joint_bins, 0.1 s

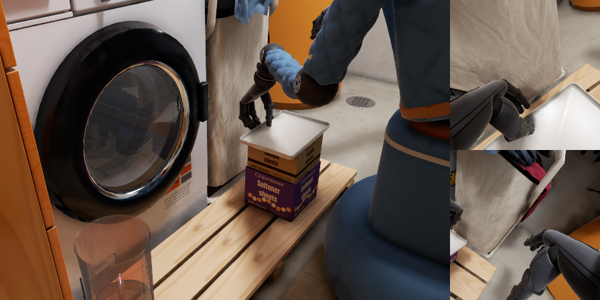R joints 62 81 -71 142 -161 63 -102, 494 -302 515, 0 0 -100, 100 0 0, 96, tips 17 -13 122, 29 106 123, 6 107 125, -18 107 121. L joints 44 -3 -43 75 -3 -77 44, 557 -5 309, -34 0 -94, -94 0 34, 26, tips 17 -25 123, 25 -68 125, 6 -68 124, -15 -69 121. Torso joints 23. Camera -51 1021 891, 51 -70 -50, -81 -59 1

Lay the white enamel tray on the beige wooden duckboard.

128 128 128 128 128 128 128 255 128 128 128 128 128 128 128 128 128 128 128 128 129 130 125 127 130 129 131 71 128 128 128 128 128 128 128 128 128 128 128 128 128
